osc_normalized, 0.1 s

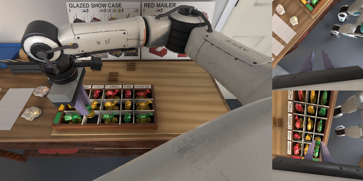R 417 34 121, 0 0 -100, -91 41 0, 23. L 329 382 241, 0 0 -100, -88 -47 0, 32. Base. Head -25 53. Camera 137 -31 519, 55 -26 -80, -42 -91 0

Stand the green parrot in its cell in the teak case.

[-0.002, 0.001, -0.028, -0.006, 0.002, 0.003, 1.00, 0.000, 0.000, 0.000, 0.000, 0.000, 0.000, 0.49, 0.000, 0.000, 0.000, 0.000, 0.000]
